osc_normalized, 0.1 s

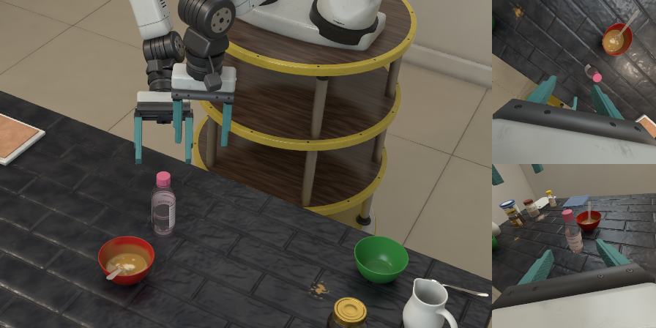R 694 -8 112, 77 48 -43, 53 -85 0, 90. L 746 107 243, 0 0 -100, 45 -89 0, 74. Camera 1822 698 1164, -71 -33 -62, -46 88 6

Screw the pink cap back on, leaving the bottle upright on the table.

done
